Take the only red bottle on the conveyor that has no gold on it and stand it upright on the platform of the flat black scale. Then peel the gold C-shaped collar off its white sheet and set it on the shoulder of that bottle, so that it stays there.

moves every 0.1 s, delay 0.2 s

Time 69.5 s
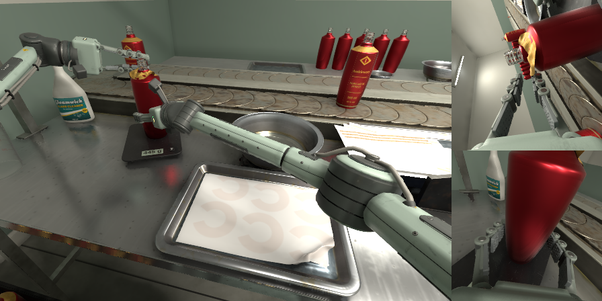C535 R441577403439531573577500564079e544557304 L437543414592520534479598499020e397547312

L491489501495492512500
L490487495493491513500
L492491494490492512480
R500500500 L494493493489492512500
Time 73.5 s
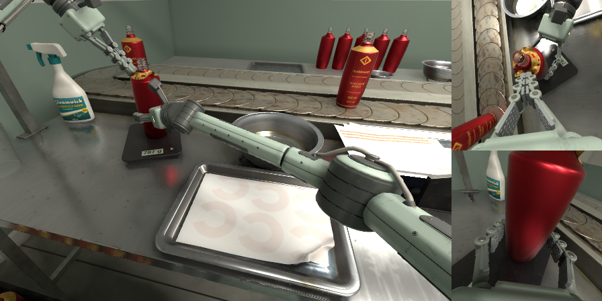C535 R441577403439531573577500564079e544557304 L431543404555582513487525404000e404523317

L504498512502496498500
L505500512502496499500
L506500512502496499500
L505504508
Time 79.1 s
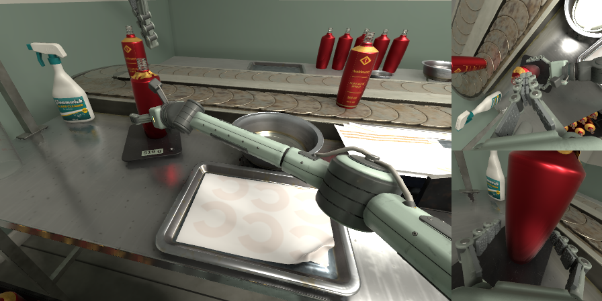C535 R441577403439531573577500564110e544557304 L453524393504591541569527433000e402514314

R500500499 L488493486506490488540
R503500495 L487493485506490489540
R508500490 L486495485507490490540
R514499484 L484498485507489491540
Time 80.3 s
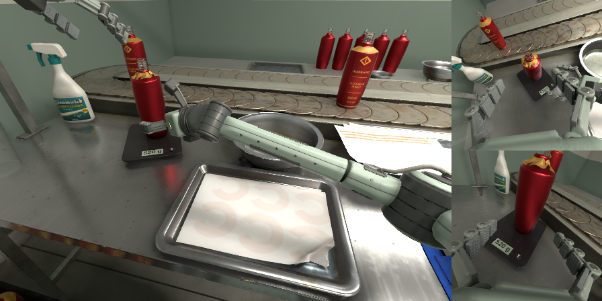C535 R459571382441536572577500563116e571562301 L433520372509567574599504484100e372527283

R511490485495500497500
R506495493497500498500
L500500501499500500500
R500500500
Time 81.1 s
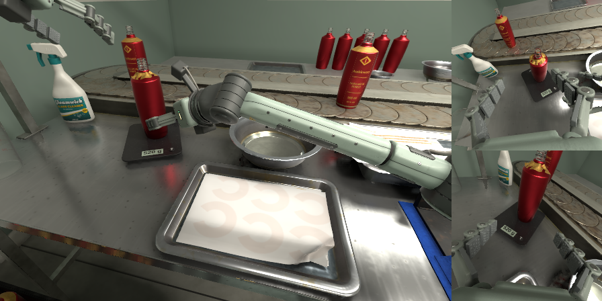C535 R467565372444547568577500564116e580554301 L428520368503562579600500496100e369528276

hold
hold
hold
hold
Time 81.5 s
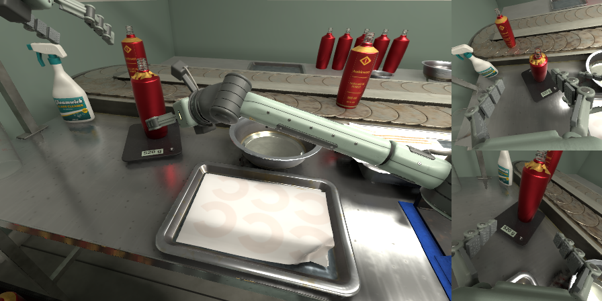C535 R467565372444547568577500564116e579554301 L428520368503562579600500496100e369528276

hold
hold
hold
hold
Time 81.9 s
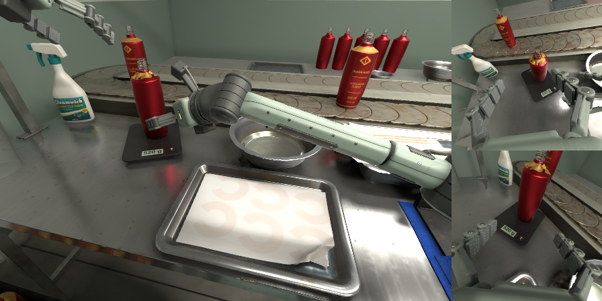C535 R467565372444547568577500564116e579554301 L428520368503562579600500496100e369528276

done
